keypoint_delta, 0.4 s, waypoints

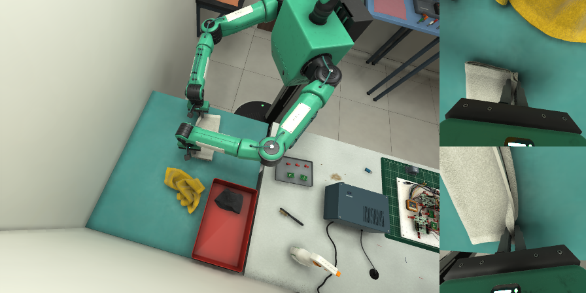R -12 1000 582, 15 99 -3, -98 15 16, 9. L -46 1000 359, 14 99 -6, -98 15 15, 8. Base. Camera 1020, 9 93 37, 100 -10 0

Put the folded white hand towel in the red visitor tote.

R511464497495500502504499501 L509465497505499500496500501 B500500500
